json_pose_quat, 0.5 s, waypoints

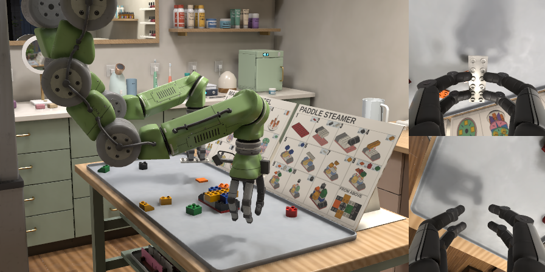R 418 -301 899, 0 0 -100, 81 59 0, 42, tips 18 -29 146, 18 29 146, -18 29 147, -18 -29 146. L 551 210 892, 1 1 -100, 37 93 1, 17, tips 19 17 130, 18 -16 131, -18 -17 131, -18 18 131. Base. Camera -249 -1289 1348, 47 85 -21, 87 -49 0
{"right": {"position": [0.418, -0.301, 0.899], "rotation": [0.000, 0.455, 0.890, -0.003], "gripper": 0.042, "thumb": [0.018, -0.029, 0.146], "index": [0.018, 0.029, 0.146], "middle": [-0.018, 0.029, 0.147], "ring": [-0.018, -0.029, 0.146]}, "left": {"position": [0.551, 0.210, 0.892], "rotation": [0.002, 0.187, 0.982, 0.005], "gripper": 0.017, "thumb": [0.019, 0.017, 0.130], "index": [0.018, -0.016, 0.131], "middle": [-0.018, -0.017, 0.131], "ring": [-0.018, 0.018, 0.131]}, "base": [0.000, 0.000, 0.000]}

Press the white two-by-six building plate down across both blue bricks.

{"right": {"position": [0.419, -0.301, 0.898], "thumb": [0.018, -0.030, 0.146], "index": [0.018, 0.030, 0.146], "middle": [-0.018, 0.028, 0.146], "ring": [-0.018, -0.029, 0.147]}, "left": {"position": [0.518, 0.068, 0.902], "rotation": [0.002, 0.475, 0.880, -0.002], "gripper": 0.002, "thumb": [0.019, 0.010, 0.126], "index": [0.018, -0.004, 0.125], "middle": [-0.018, -0.004, 0.124], "ring": [-0.018, 0.002, 0.123]}}
